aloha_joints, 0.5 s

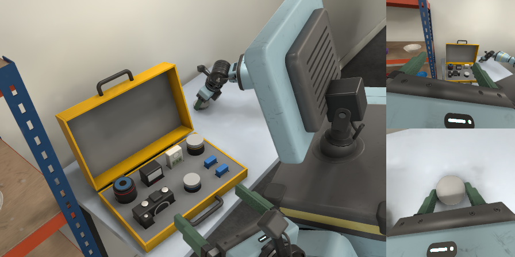R joints 91 52 -83 64 -107 56 23, 657 -477 16, 49 -6 -87, -12 -99 0, 67. L joints 75 81 44 143 116 -90 -140, 178 299 488, 91 -40 -9, -41 -90 -17, 110. Torso joints 488. Base. Camera -10 612 961, 42 -63 -65, -87 -49 -8
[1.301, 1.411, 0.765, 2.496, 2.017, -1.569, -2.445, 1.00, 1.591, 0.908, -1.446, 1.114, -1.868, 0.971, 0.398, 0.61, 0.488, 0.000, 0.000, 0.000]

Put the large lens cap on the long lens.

[1.301, 1.410, 0.765, 2.496, 2.017, -1.570, -2.445, 1.00, 1.626, 0.920, -1.435, 1.136, -1.864, 1.018, 0.398, 0.51, 0.488, 0.000, 0.000, 0.000]
